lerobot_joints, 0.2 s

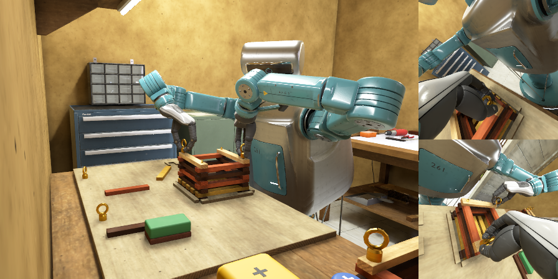R joints 118 16 -84 76 130 -84 -63, 506 7 142, 0 -1 -100, -58 82 0, 12, tips 15 34 123, 21 61 125, 4 61 124. L joints 135 60 -97 128 136 -68 -46, 369 150 142, 0 0 -100, 32 95 0, 9, tips 16 -35 124, 22 -58 125, 4 -60 125. Torso joints 134. Base. Camera 877 891 338, -46 -87 -18, -89 46 1
{"right_j1.pos": 117.6, "right_j2.pos": 15.5, "right_j3.pos": -84.2, "right_j4.pos": 75.5, "right_j5.pos": 130.1, "right_j6.pos": -83.8, "right_j7.pos": -62.9, "right_grip.pos": 12, "right_thumb_x.pos": 14.8, "right_thumb_y.pos": 34.3, "right_thumb_z.pos": 123.1, "right_index_x.pos": 21.5, "right_index_y.pos": 61.2, "right_index_z.pos": 124.8, "right_middle_x.pos": 4.1, "right_middle_y.pos": 60.9, "right_middle_z.pos": 124.2, "left_j1.pos": 134.5, "left_j2.pos": 60.4, "left_j3.pos": -97.2, "left_j4.pos": 127.6, "left_j5.pos": 135.8, "left_j6.pos": -67.6, "left_j7.pos": -45.6, "left_grip.pos": 9, "left_thumb_x.pos": 16.3, "left_thumb_y.pos": -34.7, "left_thumb_z.pos": 123.8, "left_index_x.pos": 21.6, "left_index_y.pos": -57.9, "left_index_z.pos": 125.2, "left_middle_x.pos": 3.9, "left_middle_y.pos": -59.7, "left_middle_z.pos": 125.1, "t1.pos": 133.7, "forward.pos": 0.0, "left.pos": 0.0, "turn_left.pos": 0.0}

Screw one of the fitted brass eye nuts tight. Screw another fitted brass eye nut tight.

{"right_j1.pos": 120.2, "right_j2.pos": 22.6, "right_j3.pos": -87.0, "right_j4.pos": 87.2, "right_j5.pos": 125.6, "right_j6.pos": -69.9, "right_j7.pos": -42.8, "right_grip.pos": 0, "right_thumb_x.pos": 15.8, "right_thumb_y.pos": 39.3, "right_thumb_z.pos": 122.1, "right_index_x.pos": 20.4, "right_index_y.pos": 57.1, "right_index_z.pos": 123.8, "right_middle_x.pos": 4.1, "right_middle_y.pos": 58.9, "right_middle_z.pos": 124.2, "left_j1.pos": 131.1, "left_j2.pos": 53.8, "left_j3.pos": -95.4, "left_j4.pos": 120.6, "left_j5.pos": 141.6, "left_j6.pos": -77.5, "left_j7.pos": -64.3, "left_grip.pos": 0, "left_thumb_x.pos": 15.3, "left_thumb_y.pos": -43.7, "left_thumb_z.pos": 121.8, "left_index_x.pos": 21.0, "left_index_y.pos": -50.9, "left_index_z.pos": 123.2, "left_middle_x.pos": 4.2, "left_middle_y.pos": -54.7, "left_middle_z.pos": 124.3, "t1.pos": 132.9, "forward.pos": -0.1, "left.pos": 0.1, "turn_left.pos": 0.0}
